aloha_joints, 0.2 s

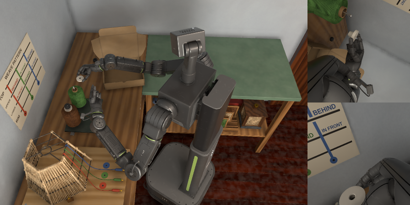R joints 53 0 -42 73 30 -47 76, 661 135 218, 14 85 -50, 99 -16 0, 25, tips 13 12 104, 13 61 105, 5 38 52, -9 36 47, -18 35 43. L joints -1 32 4 120 114 -33 94, 490 193 297, 27 -60 76, -72 40 57, 23, tips 12 -15 104, 13 -64 105, 5 -37 63, -8 -34 55, -18 -33 50. Torso joints 711. Base. Camera -278 783 1358, 34 -51 -79, -84 -55 0
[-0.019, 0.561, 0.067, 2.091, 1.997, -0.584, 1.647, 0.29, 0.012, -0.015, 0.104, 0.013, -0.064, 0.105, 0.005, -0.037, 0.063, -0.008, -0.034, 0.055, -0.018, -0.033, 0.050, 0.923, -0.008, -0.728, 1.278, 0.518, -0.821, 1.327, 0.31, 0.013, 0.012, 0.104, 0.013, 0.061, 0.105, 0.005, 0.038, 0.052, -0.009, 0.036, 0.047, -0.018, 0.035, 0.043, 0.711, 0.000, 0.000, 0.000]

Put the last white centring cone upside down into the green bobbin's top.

[-0.020, 0.559, 0.068, 2.089, 1.998, -0.586, 1.644, 0.29, 0.012, -0.015, 0.104, 0.012, -0.064, 0.105, 0.005, -0.037, 0.063, -0.008, -0.034, 0.055, -0.018, -0.033, 0.050, 0.997, -0.065, -0.797, 1.146, 0.519, -0.775, 1.370, 0.12, 0.014, 0.027, 0.102, 0.015, 0.044, 0.101, 0.005, 0.037, 0.053, -0.009, 0.036, 0.047, -0.018, 0.035, 0.043, 0.712, 0.000, 0.000, 0.001]
